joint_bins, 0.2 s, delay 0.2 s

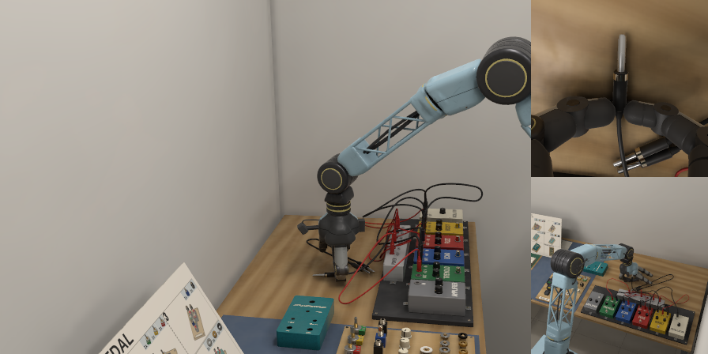R joints -13 33 -17 97 6 48 61, 757 -19 6, 5 -8 -100, 41 -91 10, 7, tips 0 -16 159, 30 125 157, 0 14 161, -30 123 159. Torso joints 320. Base. Camera 241 1500 722, 41 -87 -27, -91 -41 -5

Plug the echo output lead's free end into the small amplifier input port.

128 128 128 128 128 128 128 0 128 131 126 128 124 132 128 123 125 128 124 131 128 128 128 128
